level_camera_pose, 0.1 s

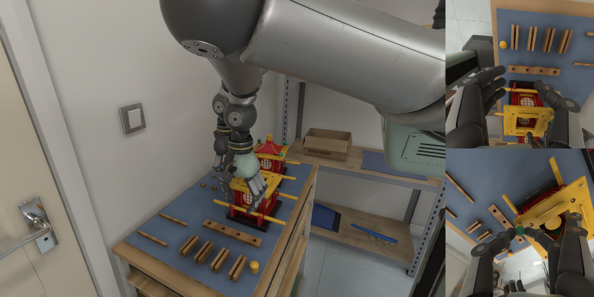R 6 372 666, 2 100 1, 87 -3 49, 12, tips 0 -15 144, 23 86 142, 0 15 146, -23 78 145. L 33 368 515, 0 100 0, -86 0 51, 49, tips 0 34 145, 23 -33 147, 0 -32 147, -23 -32 147. Base. Camera 556, -2 39 92, 100 5 0
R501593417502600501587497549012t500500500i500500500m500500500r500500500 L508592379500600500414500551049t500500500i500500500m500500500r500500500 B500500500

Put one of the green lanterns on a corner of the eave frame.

R502593417502600501587497549000t500515494i500503498m500476489
